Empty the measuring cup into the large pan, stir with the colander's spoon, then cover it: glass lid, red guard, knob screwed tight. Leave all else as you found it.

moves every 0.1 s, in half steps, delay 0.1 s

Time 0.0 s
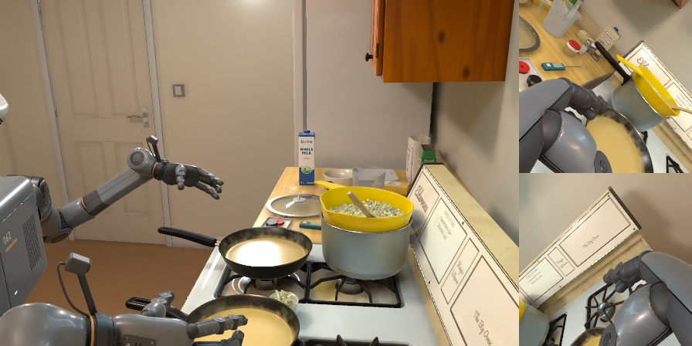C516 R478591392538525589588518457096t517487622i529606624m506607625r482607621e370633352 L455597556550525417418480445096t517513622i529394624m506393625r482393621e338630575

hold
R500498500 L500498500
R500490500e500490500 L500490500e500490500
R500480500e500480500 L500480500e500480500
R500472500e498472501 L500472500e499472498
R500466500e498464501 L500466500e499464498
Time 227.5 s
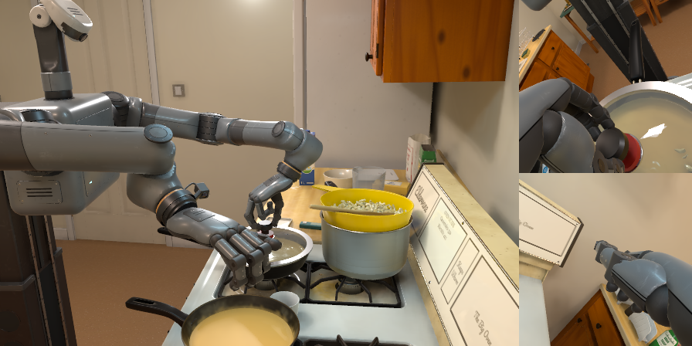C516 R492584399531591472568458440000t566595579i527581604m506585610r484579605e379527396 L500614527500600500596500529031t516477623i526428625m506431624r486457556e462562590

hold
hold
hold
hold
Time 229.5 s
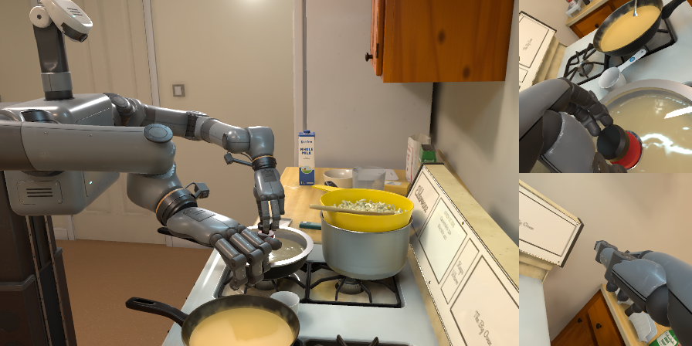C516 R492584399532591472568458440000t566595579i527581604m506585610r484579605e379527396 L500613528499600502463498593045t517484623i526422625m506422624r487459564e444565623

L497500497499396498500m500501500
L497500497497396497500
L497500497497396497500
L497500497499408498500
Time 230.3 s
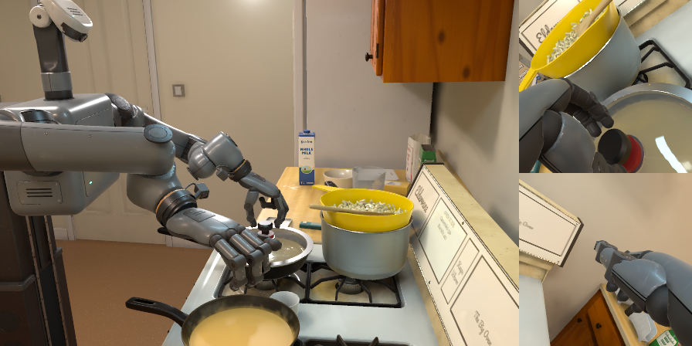C516 R492584399531591472568458440000t566595579i527581604m506585610r484579605e379527396 L500613527500600500400500496044t517484623i526423625m506423624r487460566e444583611

hold
hold
hold
L499502498
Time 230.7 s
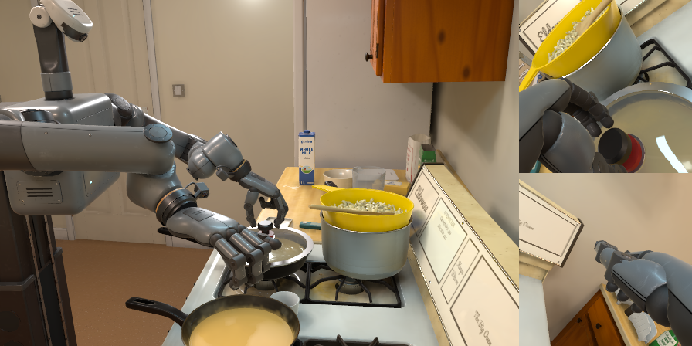C516 R492584399532591472568458440000t566595579i527581604m506585610r484579605e379527396 L500613528500600500400500497044t517484623i526423625m506423624r487460566e444583611

L499502498
L499502498
hold
hold
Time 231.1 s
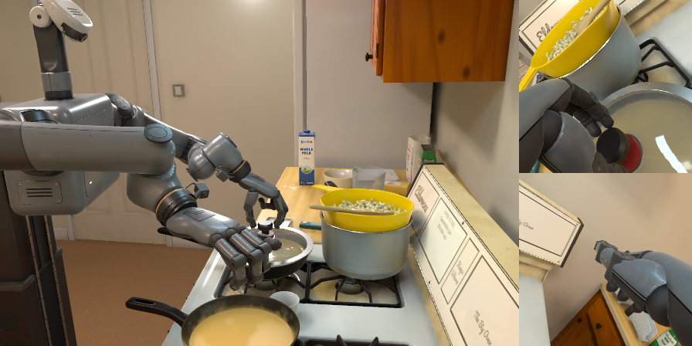C516 R492584399531591472568458440000t566595579i527581604m506585610r484579605e379527396 L500614527500600500400500497044t517484623i526423625m506423624r487460566e444583611

hold
hold
hold
Lt500495500i499506499m500504500
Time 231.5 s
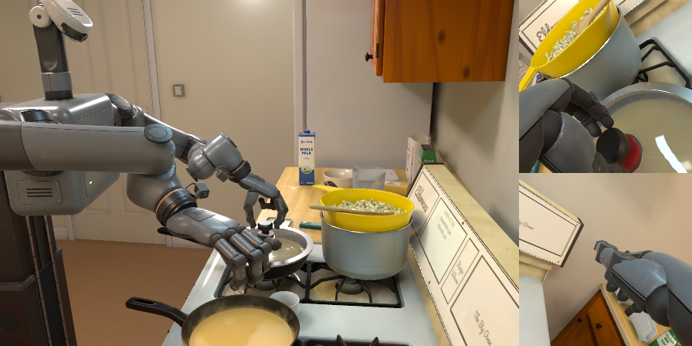C516 R492584399531591472568458440000t566595579i527581604m506585610r484579605e379527396 L500614527500600500400500497044t517484623i526423625m506423624r487460566e444583611

L500500500500502500500t500490500
L500500500500504500500t500495500m500504500
L500500500500508500500t500501500i500499500m500504500
L501500502500520500500m500504500
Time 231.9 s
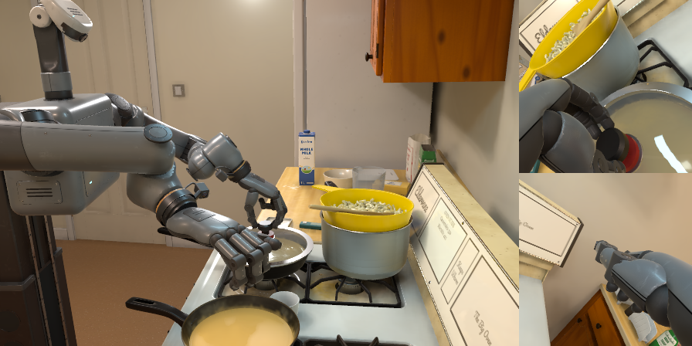C516 R492584399532591472568458440000t566595579i527581604m506585610r484579605e379527396 L500614527500600500400500499036t516480624i526427624m506427624r487460566e444583611

L501500502500536500500m500504500
L501500502500550500500t501490498i500504499m500502499
L498500501500560500500t502482497i499508499m500505498r500500497
L500500500500566500500t501483497
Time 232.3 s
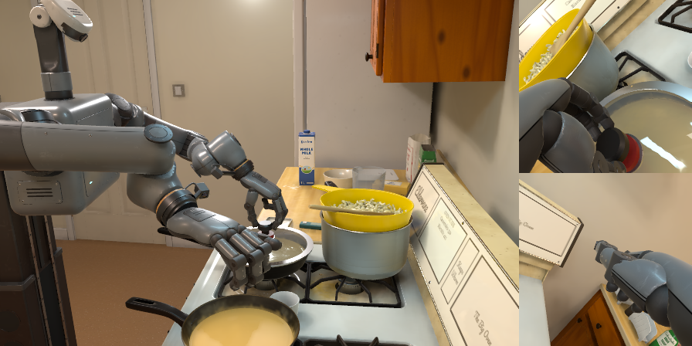C516 R492584399532591472568458440000t566595579i527581604m506585610r484579605e379527396 L500614527500600501404500529034t517479623i526427624m506431624r487460566e442581616

L502500499500566500500t500484497i499509499m500506498r500500497e492462533
L502500499500566500500t500484496i499511498m500507498r500500497
L500500500500566500500t500481495i499512497m500508497r500500497
L500500500500566500500t500479494i499513497m500509497r500500497
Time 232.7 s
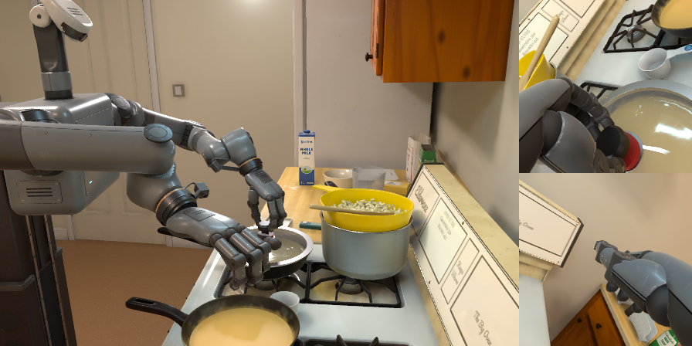C516 R492584399532591472568458440000t566595579i527581604m506585610r484579605e379527396 L500614527500600501431500572031t518477623i526427625m506431624r487460562e440573623

L500500500500564500500t499478494i499514497m500509497r500500497
L500498500500548500500
L500498500500532500500r500499498
L500500500500524500500
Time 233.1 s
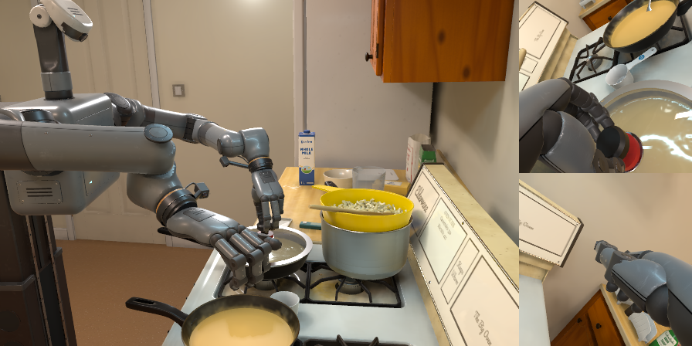C516 R492584399531591472568458440000t566595579i527581604m506585610r484579605e379527396 L500614527500600500465500594031t517477623i526427624m506431624r487460559e442567624

L500500500500522500500
L500498500500524500500r500499499
L500498500500524500500
L500500500500522500500
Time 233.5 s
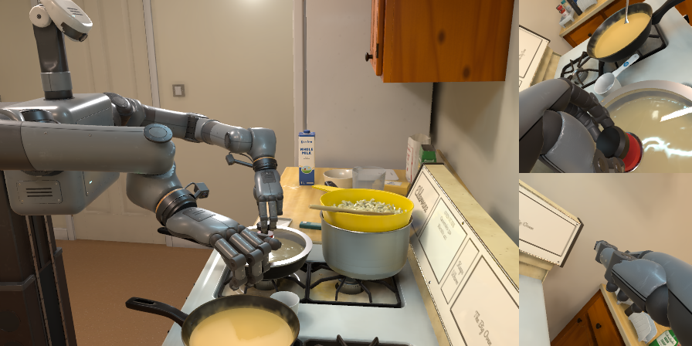C516 R492584399532591472568458440000t566595579i527581604m506585610r484579605e379527396 L500614527500600500482500598031t517477623i526427624m506431624r487458557e444566622

L500500500501522502500
L500498500501522502500
L499500498500522500500
L499500498500522500500
